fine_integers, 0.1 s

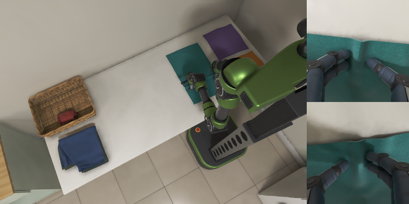R 406 -43 20, -2 0 -100, -100 1 2, 32, tips 0 -25 145, 12 24 147, -12 24 147. L 404 171 20, -1 0 -100, 100 3 -1, 32, tips 0 25 145, 12 -24 147, -12 -24 147. Base. Camera -170 678 1560, 34 -12 -93, -41 -91 -3
40648,-4342,1965,22034,-22258,-185,3151,0,-2487,14523,1151,2375,14660,-1151,2374,14652,40385,17108,1952,-21820,-22482,168,3167,0,2507,14532,1152,-2351,14664,-1151,-2389,14662,0,0,0

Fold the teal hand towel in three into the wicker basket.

40572,-4387,1741,21999,-22228,-233,2354,0,-2097,14523,1152,1877,14660,-1151,1876,14652,40282,17142,1734,-21785,-22450,225,2269,0,2011,14532,1152,-1854,14664,-1152,-1890,14662,-1,-4,0
